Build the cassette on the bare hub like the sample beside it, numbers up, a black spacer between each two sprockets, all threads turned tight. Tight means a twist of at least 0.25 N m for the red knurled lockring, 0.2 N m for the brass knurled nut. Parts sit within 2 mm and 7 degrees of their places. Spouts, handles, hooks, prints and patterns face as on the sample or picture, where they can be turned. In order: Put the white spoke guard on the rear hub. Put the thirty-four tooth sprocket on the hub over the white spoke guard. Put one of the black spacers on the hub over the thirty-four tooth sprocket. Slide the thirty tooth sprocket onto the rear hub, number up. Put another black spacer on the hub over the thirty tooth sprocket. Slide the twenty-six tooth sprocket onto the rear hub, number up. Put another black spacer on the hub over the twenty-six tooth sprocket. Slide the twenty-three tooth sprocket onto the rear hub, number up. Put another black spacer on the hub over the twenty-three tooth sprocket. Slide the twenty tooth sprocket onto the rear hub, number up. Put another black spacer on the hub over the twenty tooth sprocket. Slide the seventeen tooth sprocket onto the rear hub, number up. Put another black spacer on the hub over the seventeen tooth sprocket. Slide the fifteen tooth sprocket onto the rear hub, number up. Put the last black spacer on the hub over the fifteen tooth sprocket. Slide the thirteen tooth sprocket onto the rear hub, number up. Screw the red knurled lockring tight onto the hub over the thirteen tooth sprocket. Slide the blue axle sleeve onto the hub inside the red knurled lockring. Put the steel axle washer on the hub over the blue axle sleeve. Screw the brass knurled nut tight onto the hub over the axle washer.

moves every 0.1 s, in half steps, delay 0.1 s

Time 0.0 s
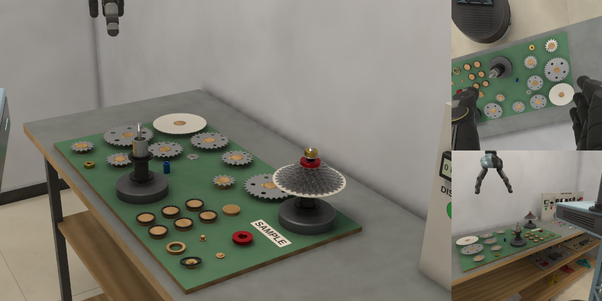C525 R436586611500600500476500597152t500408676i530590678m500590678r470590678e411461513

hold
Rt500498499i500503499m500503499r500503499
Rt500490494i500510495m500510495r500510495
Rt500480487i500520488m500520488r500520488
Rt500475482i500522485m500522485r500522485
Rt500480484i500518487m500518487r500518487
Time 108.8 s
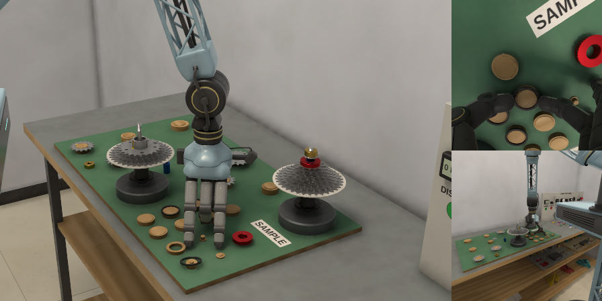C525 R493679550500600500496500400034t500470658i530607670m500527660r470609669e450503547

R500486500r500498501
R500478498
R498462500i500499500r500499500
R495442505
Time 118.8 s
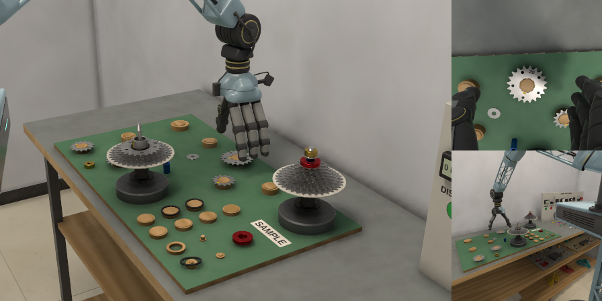C525 R510664621501600498545498411150t500412676i530586678m500585679r470585681e446519563

R500520500t500509500i500490500m500490500r500493499
R500522500t500508499i500490499m500490499r500492499
R500524498t500507499i500490499m500490499r500490499e511514502
R502524498t500506500i500490500m500490500r500490500e513516502
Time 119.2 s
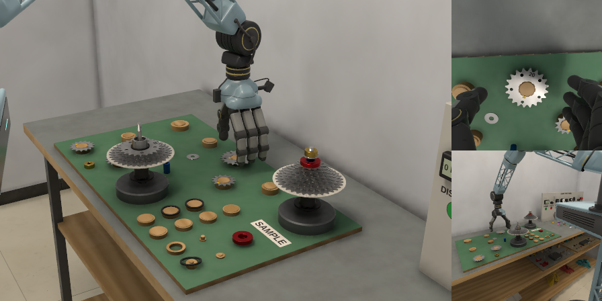C525 R510669621501600498545498411122t500424676i530571678m500569678r470573678e447523564

R502522498t500507500i500490500m500490500r500490500
R500518500t500508500i500494500m500495500r500489500
R500514500t500509500i500495500m500496500r500496500
R500510500t500509500i500496500r500496500
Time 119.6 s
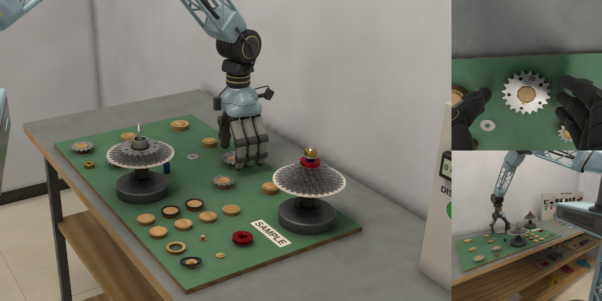C525 R510673621501600498545498411106t500431676i530561678m500560678r470562678e449525564

R500508500t500500501m500497500
R500506500t500507500i500493500m500493500r500492500
Rt500500499i500499500m500499500r500499500
Rt500504499i500501500
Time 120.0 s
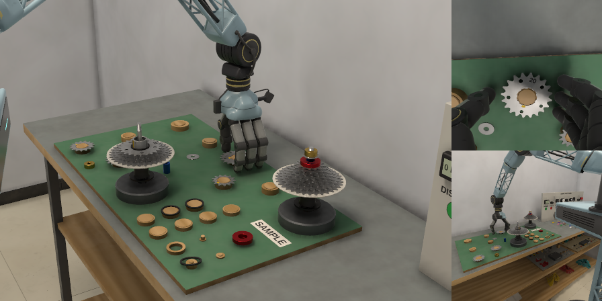C525 R510675621501600498545498411097t500436677i530557678m500556678r470557678e449526565

Rm500503500
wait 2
Rt500504500i500496500m500496500r500497500
Rt500506500i500495500m500495500r500495500
Ri500495500
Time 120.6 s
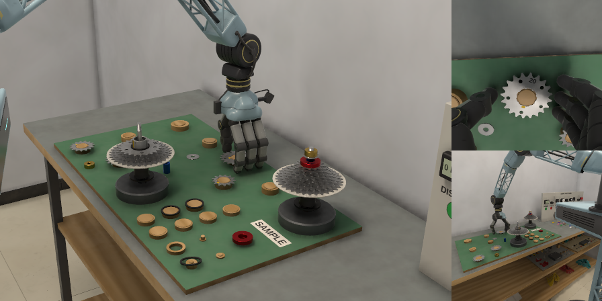C525 R510675621501600498545498411093t500440676i530557678m500557678r470557678e449526565

Ri500495500m500495500r500495500
Rt500505500i500495500m500495500r500495500
Rt500505500i500495500m500495500r500495500
Rt500505500i500495500m500495500r500495500
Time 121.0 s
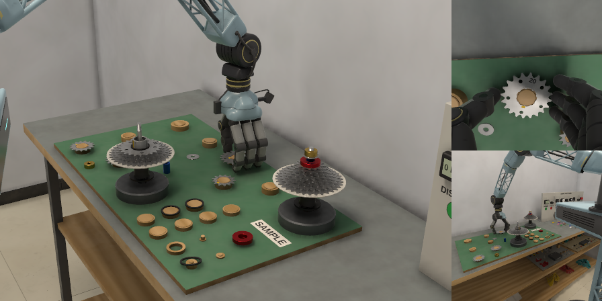C525 R510675621501600498545498411082t500445676i530550678m500551678r470551678e449526565

Rt500500501i500495500m500500499r500495500
Rt500499500i500495500r500495500
Ri500495500r500495500
Ri500495500r500495500
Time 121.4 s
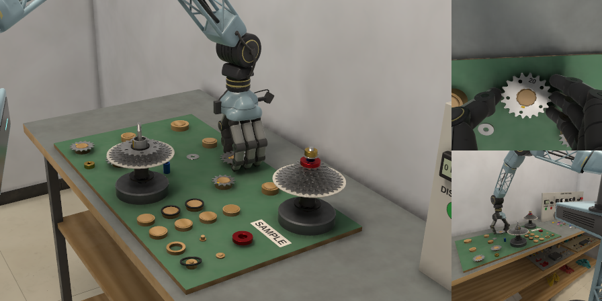C525 R510675621501600498545498411081t500446676i530544678m500550678r470545678e449526565

Ri500495500m500500501r500495500
Ri500495500r500495500
Ri500495500r500499500
Ri500495500
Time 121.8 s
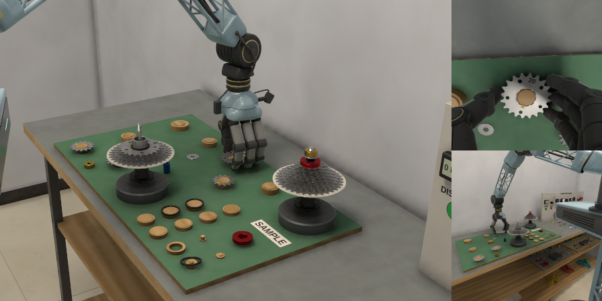C525 R510675621501600498545498411082t500446676i530539678m500551678r470540678e449526565

Rt500503500i500500499m500499500r500498500
Rt500505500m500498500r500497499
hold
Ri500498500r500497499
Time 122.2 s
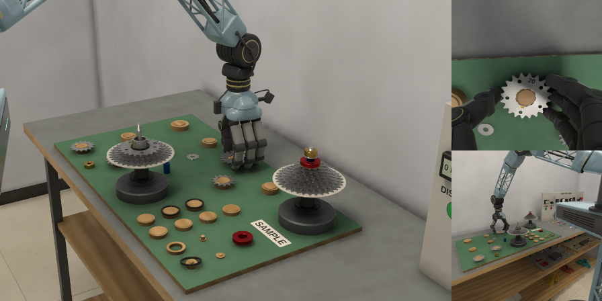C525 R510675621501600498545498411080t500446676i530538678m500550678r470540678e449526565

Rm500498500
hold
hold
R500496500
R498490498
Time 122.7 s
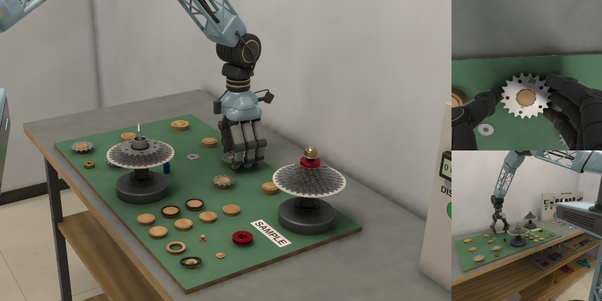C525 R510675621501600498545498411079t500447676i530538678m500549678r470540678e449526565

R497480496
R493468493
R476444482500496500500
R457422468500492500500
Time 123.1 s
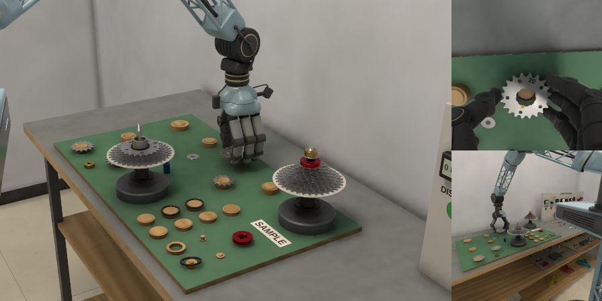C525 R509670620501600499545498411079t500447676i530538678m500549678r470540678e448523564

R438406453500488500500e430402477
R426404446498486500500e401400485
R415404444498486500500e405400472
R414408440498484500500e423400450
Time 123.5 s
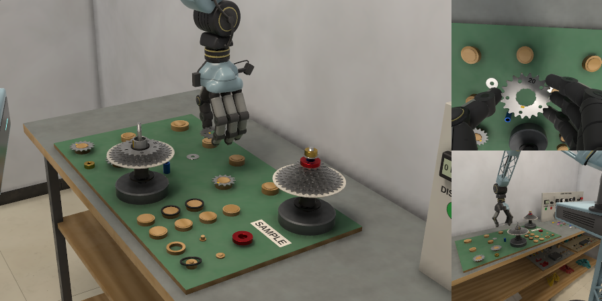C525 R495652610501600499553499415079t500447676i530538678m500549678r470540678e435504559

R413414432498484502500
R404424430496482503500
R395440425496482503500
R393462426498482500500
